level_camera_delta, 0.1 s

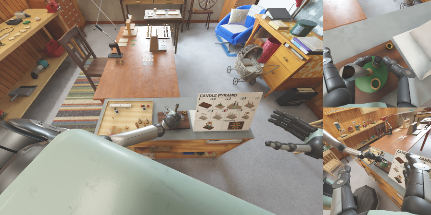R 400 390 169, -77 27 58, 63 14 77, 126, tips 0 -75 145, 23 74 147, 0 74 147, -23 74 147. L 117 758 451, 32 70 64, 89 0 -45, 24, tips 0 21 145, 23 -102 130, 0 -20 147, -23 -102 129. Base. Head 22 56. Camera 835, 0 83 56, 100 0 0

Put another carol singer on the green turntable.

R500500500500500500500 L500475500500500500501t500501500i500500500m500500500r500500500 B500500500 E500499
